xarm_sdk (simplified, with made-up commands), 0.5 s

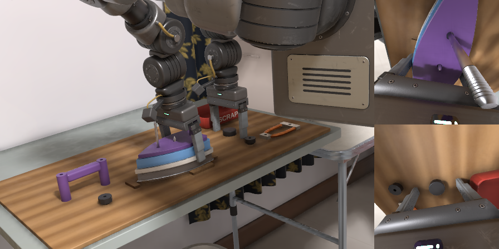R 490 -213 803, 0 0 -100, 98 -20 0, 93. L 475 -2 823, -3 -13 -99, 98 -19 0, 103. Base. Camera -222 796 1237, 62 -72 -31, -78 -62 -10
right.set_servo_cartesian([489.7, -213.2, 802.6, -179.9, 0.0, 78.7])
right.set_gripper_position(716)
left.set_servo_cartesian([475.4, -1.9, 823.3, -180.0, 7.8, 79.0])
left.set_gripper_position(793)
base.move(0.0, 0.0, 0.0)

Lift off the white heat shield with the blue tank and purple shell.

right.set_servo_cartesian([490.2, -212.6, 802.3, -179.9, 0.0, 78.7])
right.set_gripper_position(848)
left.set_servo_cartesian([476.3, -2.5, 838.1, -179.9, 7.8, 79.0])
left.set_gripper_position(719)
base.move(-0.1, 0.0, 0.0)
